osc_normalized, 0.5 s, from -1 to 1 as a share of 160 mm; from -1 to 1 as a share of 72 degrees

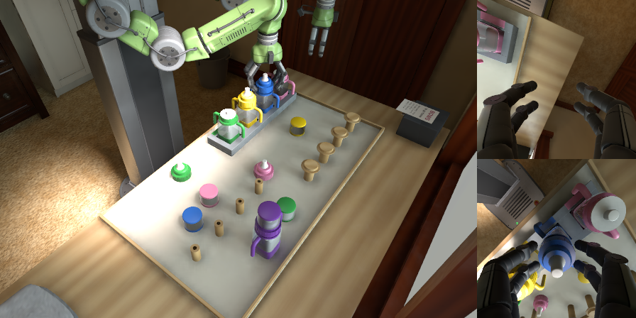R 357 166 129, 0 0 -100, 64 77 -1, 57, tips 19 -37 146, 18 36 146, -18 36 146, -18 -36 146. L 388 454 148, 0 0 -100, -35 94 0, 61, tips 18 38 146, 18 -38 146, -18 -38 147, -18 38 147. Base. Camera 883 -626 760, -43 54 -72, 78 62 0

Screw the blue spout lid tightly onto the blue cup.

[-0.001, 0.004, 0.005, 0.002, 0.001, 0.775, 0.09, 0.000, 0.000, 0.000, 0.000, 0.000, 0.000, 0.000, 0.000, 0.000, 0.000, 0.000, 0.000, 0.000, 0.000, 0.000, 0.000, 0.000, 0.000, 0.03, 0.000, 0.000, 0.000, 0.000, 0.000, 0.000, 0.000, 0.000, 0.000, 0.000, 0.000, 0.000, 0.000, 0.000, 0.000]
